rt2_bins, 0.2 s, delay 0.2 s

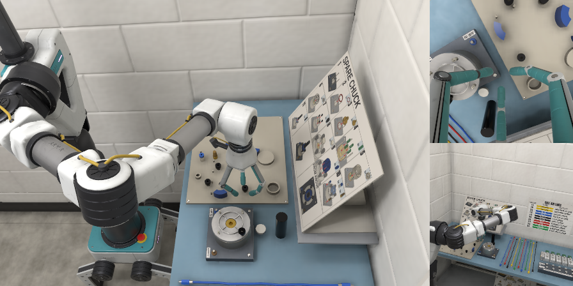R 550 -175 91, 0 0 -100, 85 53 0, 35, tips 0 -24 199, 20 12 199, -21 12 200. Base. Camera 591 -821 1073, -10 64 -76, 99 5 -9

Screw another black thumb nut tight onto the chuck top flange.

0 128 141 122 128 128 165 205 128 128 128 128 128 128 128 128 128 128 128 128
